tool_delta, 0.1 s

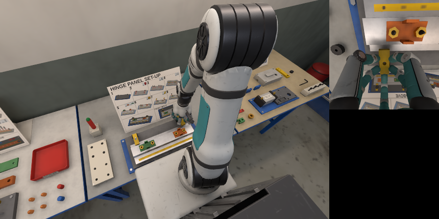R 94 733 443, 0 100 0, -85 0 52, 36, tips 0 -29 145, 28 -7 146, 12 15 146, -17 24 145, -17 -5 146. Base. Head -23 55. Camera 818, 0 82 57, 100 0 0

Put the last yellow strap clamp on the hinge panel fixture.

R500500513500500500485t500505498i491494497m488495494r505494497l509508494 B500500500
